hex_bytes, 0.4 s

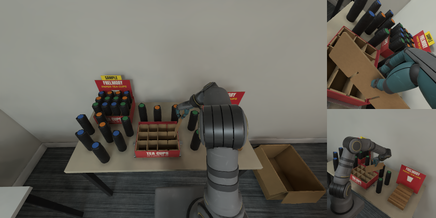R 95 533 463, -3 100 0, -96 -3 27, 0, tips 13 34 105, 17 45 105, 3 43 105. Base. Camera 1541, 0 71 70, 100 0 0

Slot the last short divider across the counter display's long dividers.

8CEA42B3F7F281655BFFF800800800800800800800800800800800800
